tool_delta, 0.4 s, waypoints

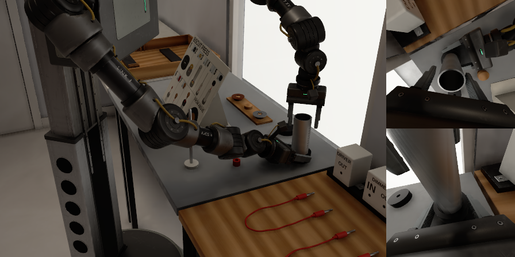R 325 728 1170, 83 41 39, 42 0 -91, 73. L 328 618 1171, 0 100 0, -96 0 29, 68. Base. Camera 748, -1 47 88, 100 2 0

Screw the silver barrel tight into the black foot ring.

R501500500500500500490 L500500500499500390500 B500500500
